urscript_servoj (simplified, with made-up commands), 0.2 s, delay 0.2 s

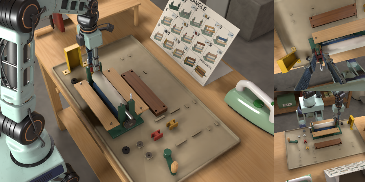R joints -25 13 7 112 -2 56 33, 392 211 175, 0 -1 -100, -1 -100 1, 25. Torso joints 368. Base. Camera -9 -695 1112, 37 55 -75, 83 -56 0
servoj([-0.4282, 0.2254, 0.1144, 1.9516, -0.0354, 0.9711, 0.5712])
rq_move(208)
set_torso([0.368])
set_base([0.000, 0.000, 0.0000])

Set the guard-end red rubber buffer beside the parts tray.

servoj([-0.4286, 0.2210, 0.1146, 1.9477, -0.0359, 0.9796, 0.5725])
rq_move(255)
